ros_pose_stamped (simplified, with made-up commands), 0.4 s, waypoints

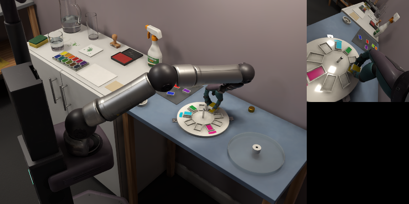R 629 -59 48, 0 0 -100, -28 96 0, 17, tips 15 30 124, 23 62 125, 6 62 124, -10 43 56, -22 42 51. Base. Camera -180 -966 1006, 39 68 -62, 87 -50 0
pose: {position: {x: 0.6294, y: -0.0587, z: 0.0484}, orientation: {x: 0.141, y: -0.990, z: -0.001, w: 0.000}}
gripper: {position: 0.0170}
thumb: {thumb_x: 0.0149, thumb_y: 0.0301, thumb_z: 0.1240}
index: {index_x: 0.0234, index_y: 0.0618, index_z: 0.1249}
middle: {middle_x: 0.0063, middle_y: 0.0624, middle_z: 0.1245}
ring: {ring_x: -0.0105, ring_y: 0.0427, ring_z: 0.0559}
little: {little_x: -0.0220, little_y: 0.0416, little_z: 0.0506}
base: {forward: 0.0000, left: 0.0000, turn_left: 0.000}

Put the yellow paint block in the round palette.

pose: {position: {x: 0.6301, y: -0.0596, z: 0.0430}, orientation: {x: 0.149, y: -0.989, z: 0.000, w: 0.001}}
gripper: {position: 0.0025}
thumb: {thumb_x: 0.0161, thumb_y: 0.0457, thumb_z: 0.1193}
index: {index_x: 0.0229, index_y: 0.0534, index_z: 0.1228}
middle: {middle_x: 0.0064, middle_y: 0.0558, middle_z: 0.1216}
ring: {ring_x: -0.0107, ring_y: 0.0429, ring_z: 0.0557}
little: {little_x: -0.0216, little_y: 0.0416, little_z: 0.0505}
base: {forward: -0.0002, left: 0.0002, turn_left: 0.000}
